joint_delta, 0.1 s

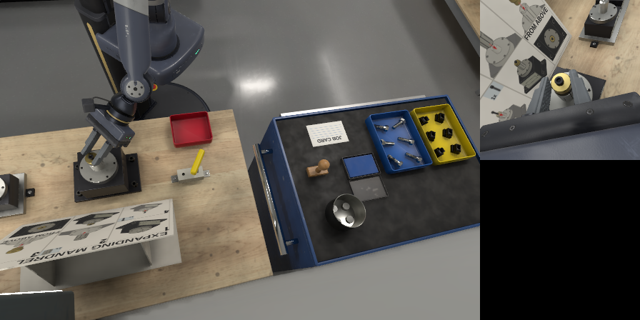R joints 55 29 108 -92 35 -57, 230 -471 172, -14 -80 -59, -98 18 0, 31. Torso joints 531. Base. Camera 631 -583 936, -9 39 -92, 84 52 14

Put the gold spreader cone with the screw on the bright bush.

R500509503482501522469 B500500500
